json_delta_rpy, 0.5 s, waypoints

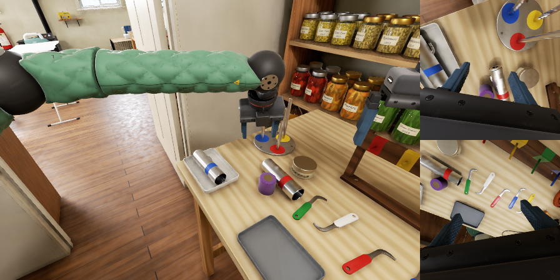R 769 -315 259, 0 0 -100, 0 -100 0, 110. L 912 -61 138, 27 1 -96, 28 -96 7, 74. Camera 395 -117 481, 75 31 -58, 36 -93 -4

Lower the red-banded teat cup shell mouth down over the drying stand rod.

{"right": {"position": {"x": -0.4, "y": 0.9, "z": 0.5}, "rotation": {"roll": -0.1, "pitch": -0.1, "yaw": 0.0}}, "left": {"position": {"x": -0.5, "y": -43.4, "z": -38.5}, "rotation": {"roll": -3.4, "pitch": 27.1, "yaw": 25.2}}}
